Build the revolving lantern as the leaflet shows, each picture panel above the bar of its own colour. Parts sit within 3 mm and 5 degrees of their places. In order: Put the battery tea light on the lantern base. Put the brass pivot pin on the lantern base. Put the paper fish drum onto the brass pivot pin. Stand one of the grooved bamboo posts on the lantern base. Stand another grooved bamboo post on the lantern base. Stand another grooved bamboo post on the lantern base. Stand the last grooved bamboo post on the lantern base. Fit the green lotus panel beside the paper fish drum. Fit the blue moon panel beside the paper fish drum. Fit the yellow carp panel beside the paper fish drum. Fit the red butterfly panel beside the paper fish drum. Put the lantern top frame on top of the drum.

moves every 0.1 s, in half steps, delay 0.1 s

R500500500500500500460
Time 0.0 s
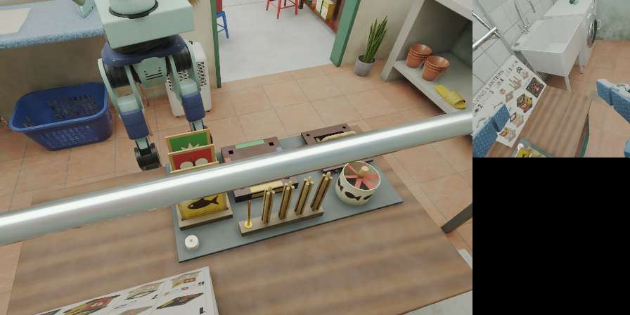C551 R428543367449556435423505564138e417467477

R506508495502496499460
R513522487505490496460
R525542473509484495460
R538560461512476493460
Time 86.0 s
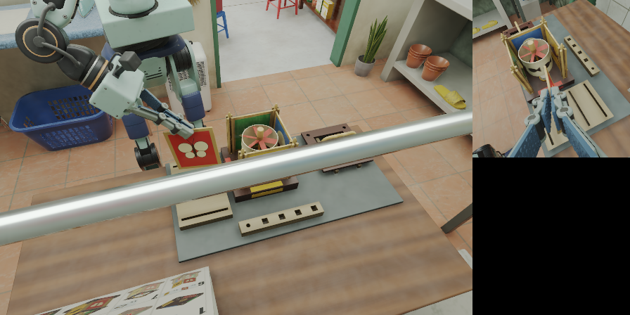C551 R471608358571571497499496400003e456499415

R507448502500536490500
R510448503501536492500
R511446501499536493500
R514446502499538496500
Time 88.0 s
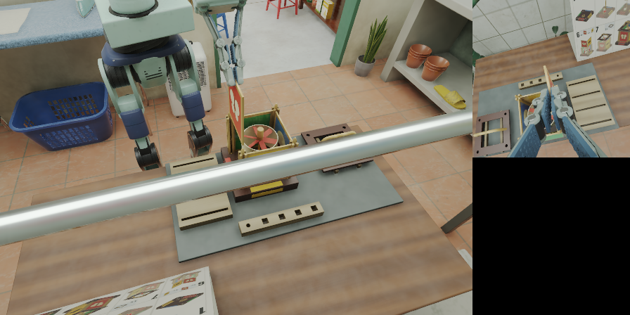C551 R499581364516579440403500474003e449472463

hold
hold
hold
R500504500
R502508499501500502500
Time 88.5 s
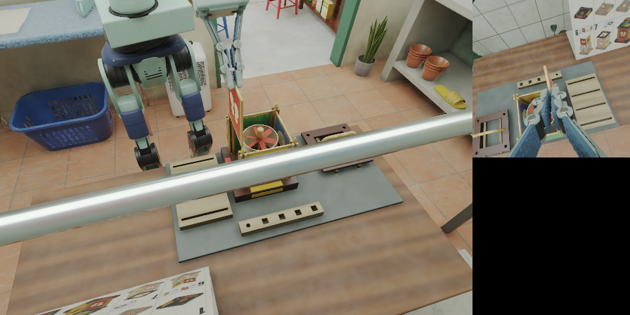C551 R498582364516579440403500475003e449472463

R502510499
R500510500
R500510500
R500508500
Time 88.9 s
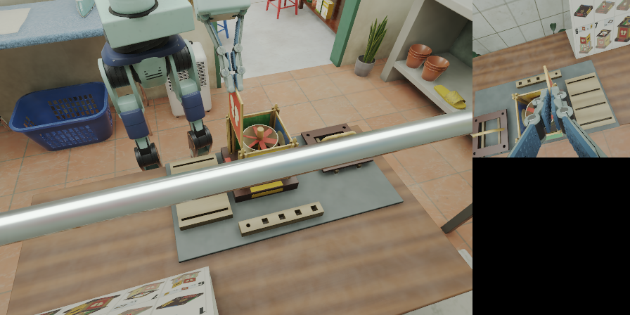C551 R499584364515579441403500475003e451472462

R500508500
R500508500
R500508500
R500506500
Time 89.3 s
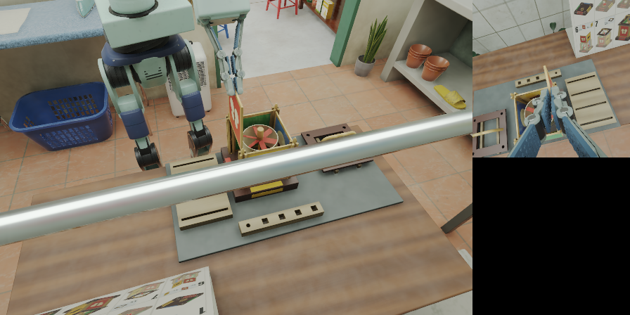C551 R499586364515579441403500475003e453473462

hold
hold
R500504500
R500520500500502500500
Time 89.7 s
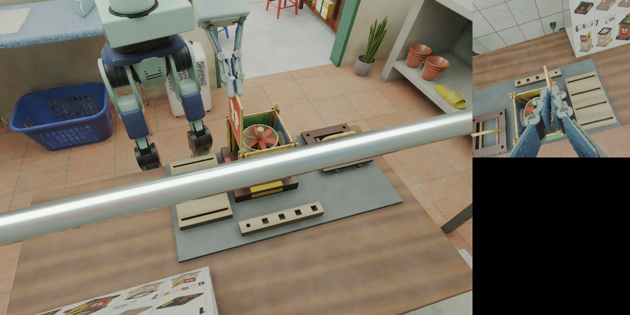C551 R499587364516579441403500475003e454473462

R500542500
R500566500
R501582502
R500590500
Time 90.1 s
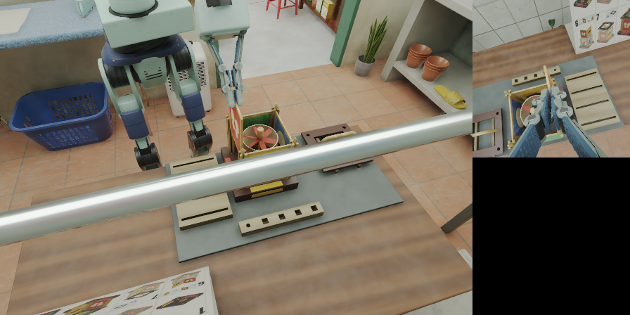C551 R499595364515579441403500475003e462477461

R500584500
R500570500
R500550500e546544497
R498532501e526526498
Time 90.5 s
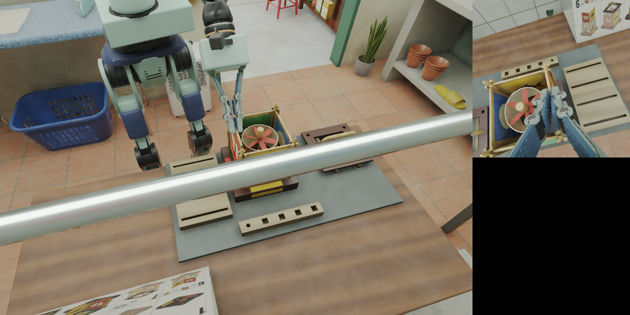C551 R499614364515579441403500476003e482491462

R498518501e513514497
hold
R500502500
hold
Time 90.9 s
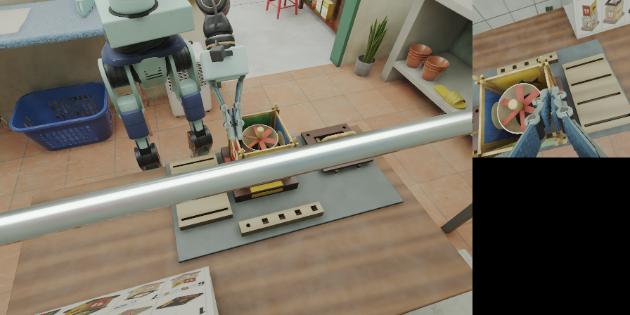C551 R498618364515579441403500475003e486495461

hold
R500502500500500500510
R500502500500500500508
hold
hold
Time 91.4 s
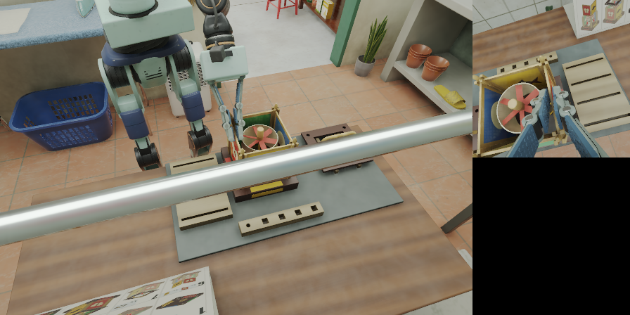C551 R498619364515579441403500475014e486495461

R501488502
R499472506
R500458510497494500514
R504452515491484502500
